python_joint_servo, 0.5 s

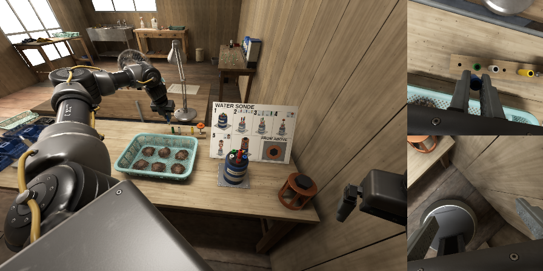R joints 159 4 -122 131 -47 36 -158, 369 -125 359, 19 -23 -95, 6 -97 25, 110. L joints 111 73 -116 84 -69 -9 -46, 523 662 167, 32 22 -92, 58 -82 1, 14. Torso joints 669. Head 40 41. Camera 115 55 634, 58 49 -65, 64 -76 0
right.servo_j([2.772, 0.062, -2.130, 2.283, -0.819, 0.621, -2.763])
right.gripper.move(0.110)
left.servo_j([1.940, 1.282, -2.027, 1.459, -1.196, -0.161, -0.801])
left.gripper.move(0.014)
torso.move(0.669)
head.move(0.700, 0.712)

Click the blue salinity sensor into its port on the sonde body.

right.servo_j([2.773, 0.062, -2.129, 2.282, -0.819, 0.622, -2.765])
left.servo_j([2.036, 1.187, -1.993, 1.761, -1.325, -0.149, -0.624])
left.gripper.move(0.000)
